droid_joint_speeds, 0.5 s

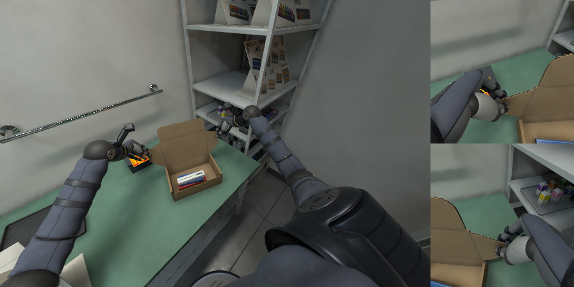R joints 22 43 3 96 54 -74 40, 595 -383 983, 17 54 -83, 91 -40 -7, 0, tips 15 40 124, 21 52 126, 4 55 125, -12 47 122, -28 49 110. L joints 52 8 -43 81 34 -69 61, 654 -54 984, -2 -56 -82, -100 -6 7, 0, tips 15 -40 124, 21 -52 126, 4 -54 126, -12 -48 122, -28 -49 109. Torso joints 723. Base. Head -34 42. Camera 121 -48 1442, 61 -42 -67, -56 -83 0

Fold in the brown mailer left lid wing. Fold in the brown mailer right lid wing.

[-0.18, -0.12, -0.03, 0.56, -0.70, -0.35, 0.99, 1.00, 0.002, -0.001, 0.002, 0.000, 0.000, 0.000, 0.001, -0.002, 0.000, 0.000, 0.000, 0.000, 0.000, 0.000, 0.000, -0.13, -0.17, -0.11, 0.34, -0.68, -0.55, 0.87, 1.00, 0.000, 0.000, 0.000, 0.000, 0.000, 0.000, 0.000, 0.002, -0.001, 0.000, 0.000, 0.000, 0.000, 0.000, 0.000, -0.001, 0.000, 0.000, 0.000, 0.00, 0.00]
